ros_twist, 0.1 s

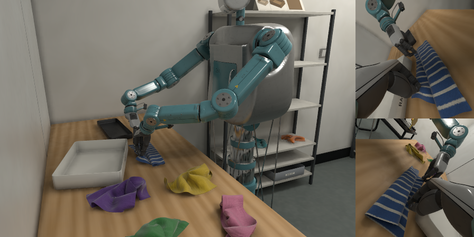R 515 -158 45, 4 0 -100, 7 100 1, 0, tips 15 43 123, 23 51 126, 3 50 125. L 527 1 44, 7 0 -100, -26 97 -2, 0, tips 10 -44 122, 19 -47 123, 3 -53 125. Base. Camera 800 1097 532, -36 -89 -29, -92 38 -2

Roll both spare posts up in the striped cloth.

right_twist: {linear: {x: 0.004, y: -0.015, z: 0.001}, angular: {x: -0.02, y: 0.06, z: 0.13}}
right_gripper: {position: 0.006}
right_thumb: {thumb_x: -0.005, thumb_y: -0.101, thumb_z: 0.010}
right_index: {index_x: 0.008, index_y: 0.088, index_z: 0.009}
right_middle: {middle_x: -0.001, middle_y: 0.098, middle_z: 0.010}
left_twist: {linear: {x: 0.000, y: 0.000, z: 0.000}, angular: {x: 0.00, y: 0.00, z: 0.00}}
left_gripper: {position: 0.000}
left_thumb: {thumb_x: 0.000, thumb_y: 0.000, thumb_z: 0.000}
left_index: {index_x: 0.000, index_y: 0.000, index_z: 0.000}
left_middle: {middle_x: 0.000, middle_y: 0.000, middle_z: 0.000}
cmd_vel: {linear: {x: 0.000, y: 0.000}, angular: {z: 0.00}}
